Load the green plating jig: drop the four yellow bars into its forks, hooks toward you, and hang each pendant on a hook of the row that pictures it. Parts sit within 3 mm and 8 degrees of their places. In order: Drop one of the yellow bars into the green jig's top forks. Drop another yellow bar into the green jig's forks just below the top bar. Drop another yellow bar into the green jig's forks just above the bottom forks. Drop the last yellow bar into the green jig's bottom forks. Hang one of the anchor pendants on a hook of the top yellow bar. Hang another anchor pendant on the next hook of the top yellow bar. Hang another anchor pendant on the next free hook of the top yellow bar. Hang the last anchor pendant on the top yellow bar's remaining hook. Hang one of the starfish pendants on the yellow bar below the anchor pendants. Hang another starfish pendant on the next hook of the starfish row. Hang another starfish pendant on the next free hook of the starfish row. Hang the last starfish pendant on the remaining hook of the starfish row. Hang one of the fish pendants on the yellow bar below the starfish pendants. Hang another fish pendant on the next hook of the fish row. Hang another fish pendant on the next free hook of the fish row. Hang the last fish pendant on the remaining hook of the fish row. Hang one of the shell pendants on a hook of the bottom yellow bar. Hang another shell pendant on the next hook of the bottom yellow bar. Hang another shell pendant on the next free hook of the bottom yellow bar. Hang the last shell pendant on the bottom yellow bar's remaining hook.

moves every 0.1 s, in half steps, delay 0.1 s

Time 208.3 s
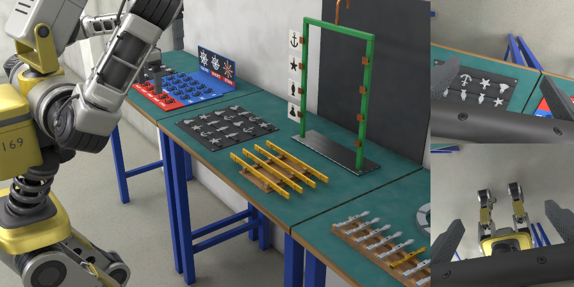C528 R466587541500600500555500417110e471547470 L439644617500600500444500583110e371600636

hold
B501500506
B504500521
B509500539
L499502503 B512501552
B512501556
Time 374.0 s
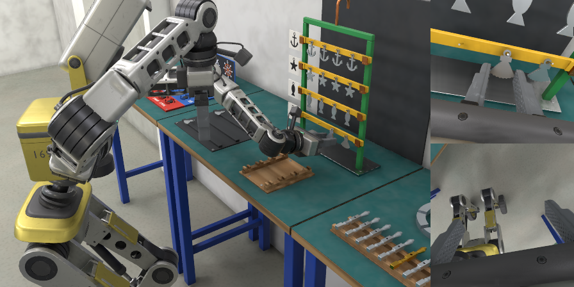C528 R488610470500600500504500400110e442586424 L576674573583522551552502414032e487631594

hold
hold
hold
L500500500500500500510
L500500500500500500509
hold
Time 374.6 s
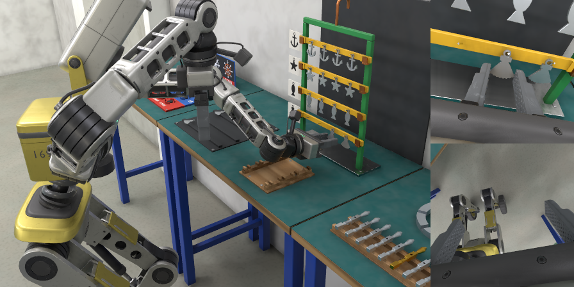C528 R488610470500600500504500400110e442586424 L577674573584517551552501414033e487633593

hold
L490498495
L471494484
L451492493497500505500
L434496516492500515500e493458555
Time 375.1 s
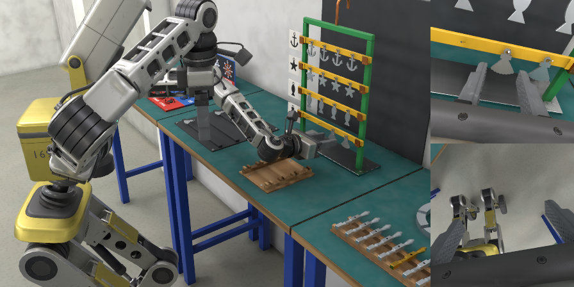C528 R489610470500600500504500400110e442586424 L574674572584517551552501414041e487632594

L428500550487500523500
L428504573482500529500
L428508588479498532500
L427508590479498532500
L427508590479500532500
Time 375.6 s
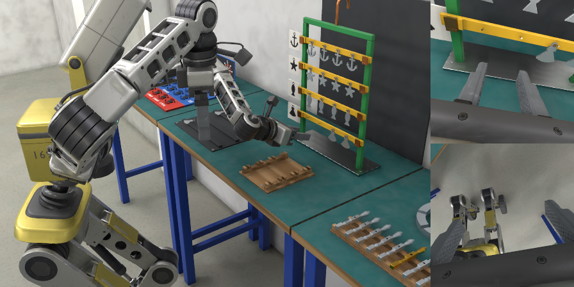C528 R488610470500600500504500400110e442587424 L555674585578541547551502414041e481622617

L427508590480500534500
L427508590482500534500e421482597
L428506588482500534500
L426506588480500534500
L426508588480500534500
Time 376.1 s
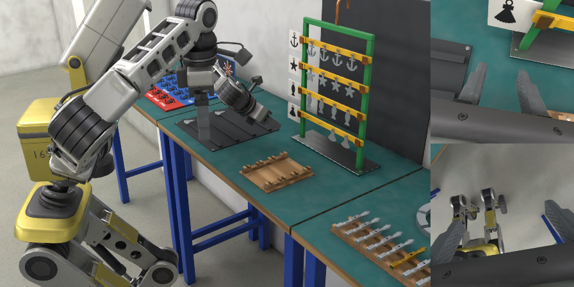C528 R488610470500600500504500400110e442586424 L536676608562570537550501413041e462617644

L426506586481500532500
L428504586481500532500
L426504586482500534500
L426504586482500534500
L425504585480500534500
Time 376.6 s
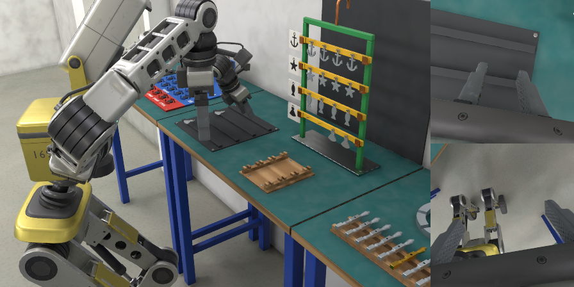C528 R488610470500600500504500400110e442587424 L516677632537590522550501413041e436622660

L425502585480500534500
L427502584482500534500
L428506581483500531500
L440514567487500525500
L460522543491500518500
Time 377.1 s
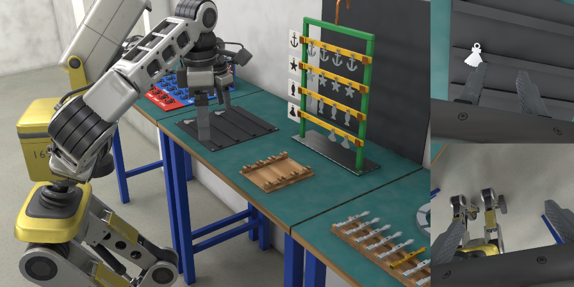C528 R488610470500600500504500400110e442587424 L496678654508600504550499413041e420628664

L480518522495502510500
L492510509
hold
hold
hold
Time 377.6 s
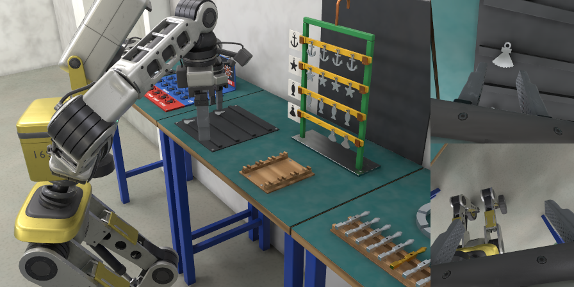C528 R488610470500600500504500400110e442586424 L490682660500600499549500413041e418629664

hold
L503512501
L504524501502498499500
L503526501
L502522499
L500520500
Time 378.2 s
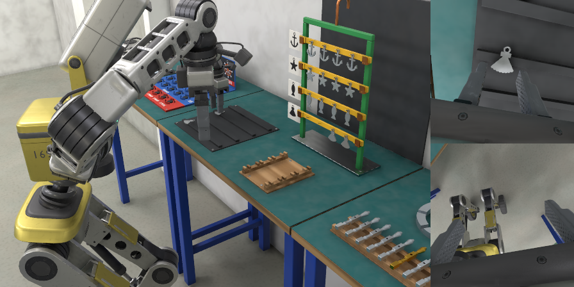C528 R489610470500600500504500400110e442586424 L491686660500600500550500413041e419629664

L500516500
L500510500
hold
hold
L500500500500500500486
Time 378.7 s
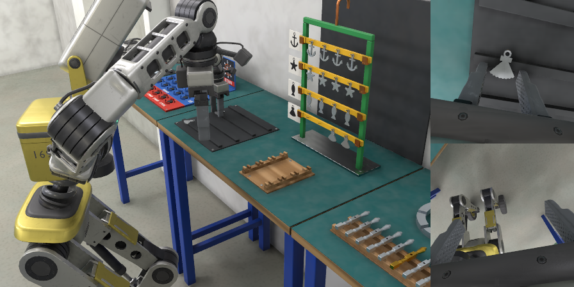C528 R488610470500600500504500400110e442586424 L491689660500600500550500413041e419629664

hold
hold
hold
L500498500
L501478497
L508456491501500497500
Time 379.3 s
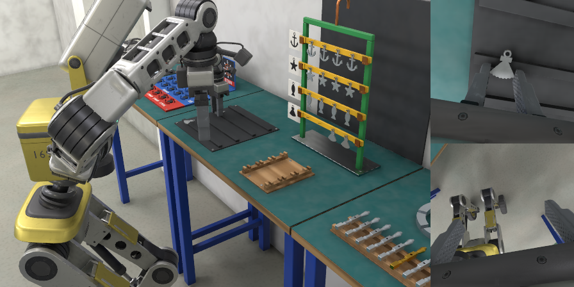C528 R488610470500600500504500400110e442586424 L491688660500600500550500413032e419629664

L528450469507500489500
L549456445512500479500
L563472426516500473500e532478494
L570486419517498469500e544474492
L573492416519498468500e551474489
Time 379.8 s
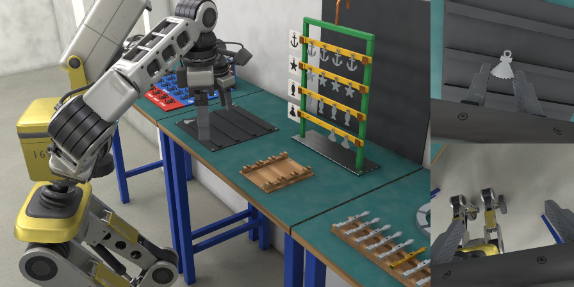C528 R488610470500600500504500400110e442586424 L502678648516598510550501413032e423626664

L573494416517500469500e560476484
L573492416517500469500e570472476
L571492417519500468500
L573492416518500466500
L573490416516500467500
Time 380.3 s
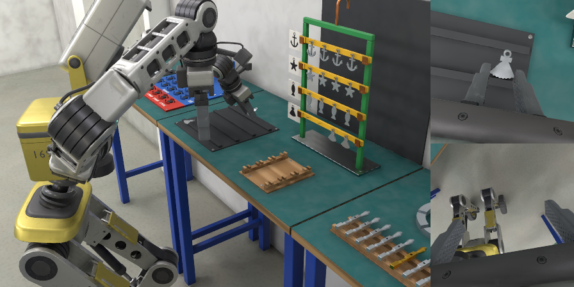C528 R488610470500600500504500400110e442586424 L521676625543586527551502414032e441619658

L570488415517500469500
L570488415519498468500e593486426
L571488417519498468500e587488420
L569488417517500469500
L568488416517500469500
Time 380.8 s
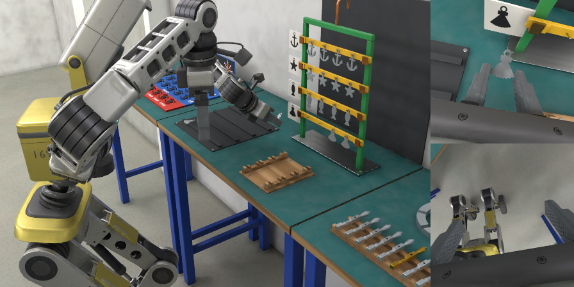C528 R489610470500600500504500400110e442586424 L541673602565565540552501414032e465615640

L568488416519500468500
L568490420519500468500
L565492429516500471500
L554498454510500480500
L539504478507500489500
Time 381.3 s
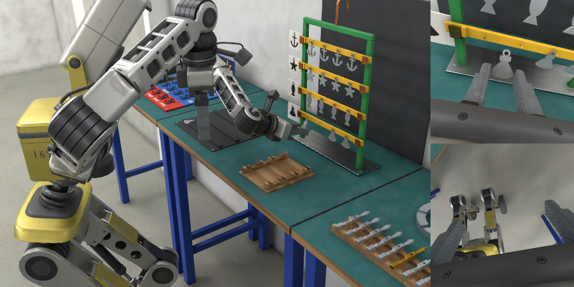C528 R489610470500600500504500400110e442586424 L559671582579538548552500415032e482620615

L521504495
hold
L501500502500500500500
hold
L501500502
L506502506504502501500
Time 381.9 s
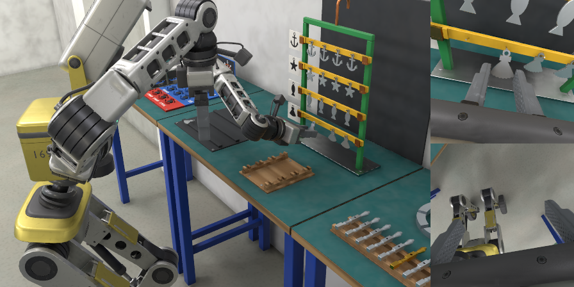C528 R488610470500600500504500400110e442586424 L563671580580534549552500415032e484623609

L511504509507504502500
L514506510505504503500
L516506509503502501500
L516508509504500499500
L513508508506500494500
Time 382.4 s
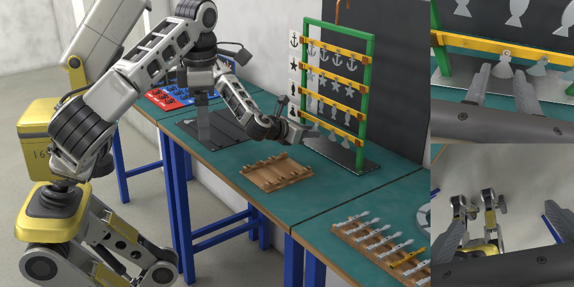C528 R488610470500600500504500400110e442586424 L566672583581533549550504414032e484623609

L513506508508500487500
L513506508509500482500
L511506507509500484500
L508504504508500487500
hold
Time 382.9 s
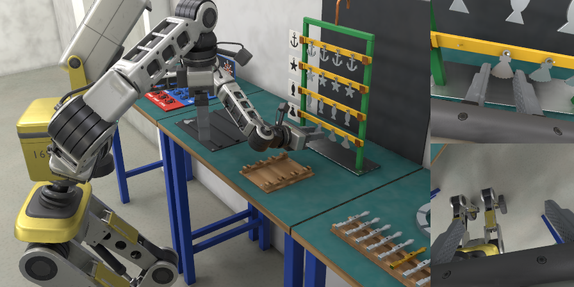C528 R489610470500600500504500400110e442586424 L569674585584519551551505414032e485627607

hold
hold
L500500500500500500510
L500500500500500500509
hold
hold
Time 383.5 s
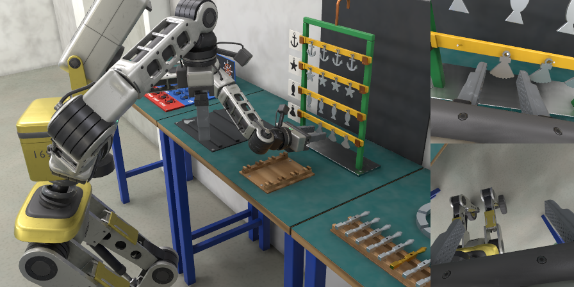C528 R488610470500600500504500400110e442586424 L570674585584517551551504414041e485628606

L490498495e499488498
L472496486
L449494488497500505500
L429496501494500513500
L416498526488500521500
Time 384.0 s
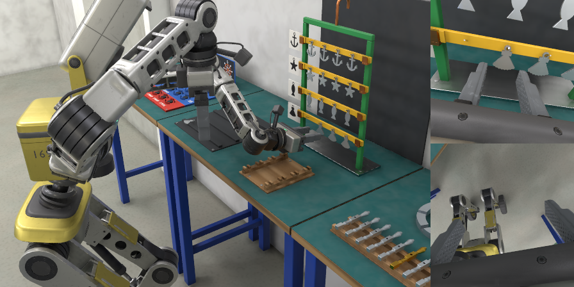C528 R489610470500600500504500400110e442586424 L564674583584519551551505414041e485626607

L411504549484500529500
L409506562481500532500
L408508565480500534500e440470598
L408508565480500534500e431474595
L408508565480500534500e420478593
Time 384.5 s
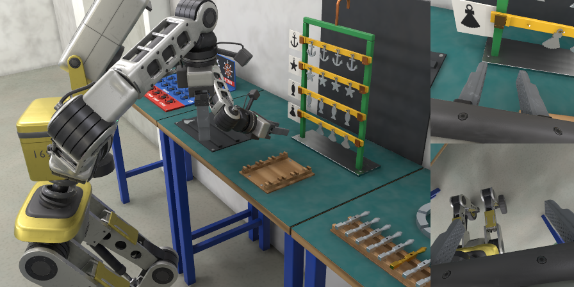C528 R489610470500600500504500400110e442586424 L540675595576546546549505413041e474618630

L407508563480500534500e410490590
L405508564480500534500e400498585
L405506564480500534500e393510576
L405506562482500534500
L405506562482500534500
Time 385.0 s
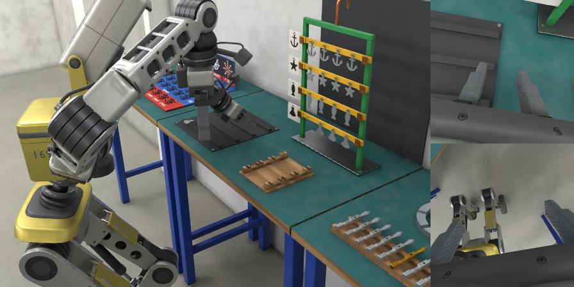C528 R488610470500600500504500400110e442586424 L515676611558574534547504412041e449616653

L405506562480500534500
L405504562480500534500
L405504562480500534500
L404504560480502534500
L404502560480502534500
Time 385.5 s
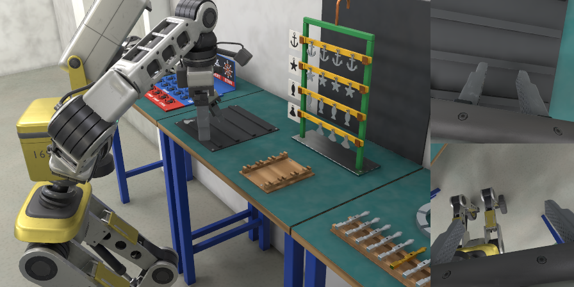C528 R488610470500600500504500400110e442586424 L490677628532593519546502411041e418628664

L404504560482500534500
L408506559484500533500e436550486
L424512549486500528500
L450520534490500520500
L473520520496500512500e482498496
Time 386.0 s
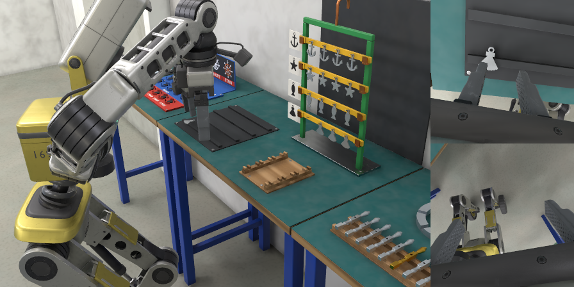C528 R488610470500600500504500400110e442587424 L466679642505600503544500410041e397642662

L488510508
hold
hold
hold
L503514501500498500500
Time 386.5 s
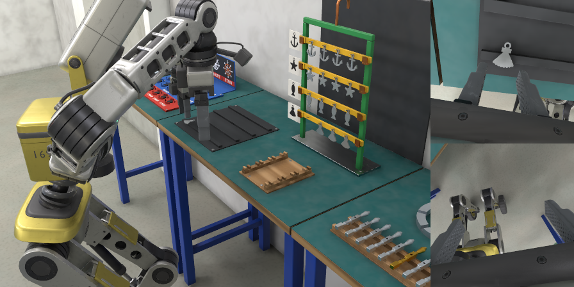C528 R488610470500600500504500400110e442586424 L463681645500600501544500410041e394642661

L504526501
L502528499
L500524500
L500520500
L500516500
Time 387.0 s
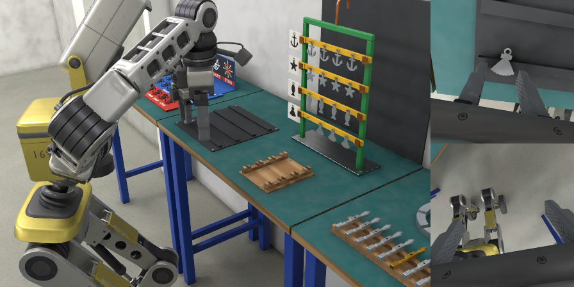C528 R488610470500600500504500400110e442586424 L463687645500600501545500411041e394642661

L500510500
hold
L500502500498500501486
hold
L500502500500500500500
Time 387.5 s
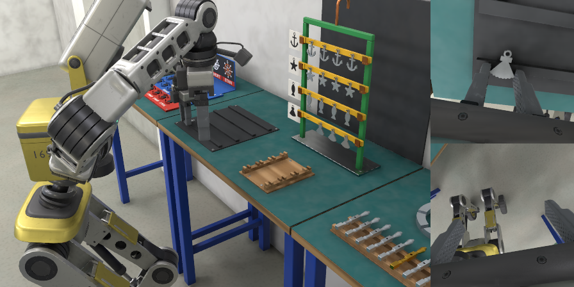C528 R488610470500600500504500400110e442586424 L463689645500600500545500411032e393642661

hold
L500498500
L502480499
L509458495501500497500
L535450480506500487500
L564456464512498479500
